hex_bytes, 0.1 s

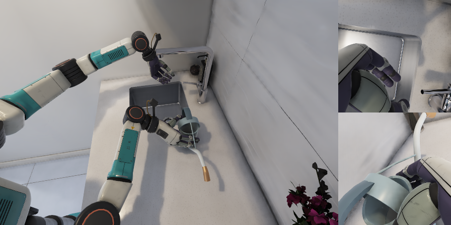R 67 535 337, 76 42 49, 48 14 -87, 93, tips 15 -10 122, 21 104 119, 3 104 123, -12 104 120, -28 101 99. L -5 515 640, 80 48 -36, 32 -85 -41, 30, tips 15 -25 122, 21 -70 123, 4 -71 123, -13 -71 120, -28 -73 108. Camera 639, -2 79 62, 100 2 0

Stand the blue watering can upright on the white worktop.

7F48027C2800800800000800800800800800800800800800800800800800800800800800800800800800AC1800800800800800800800800800800800800800800800
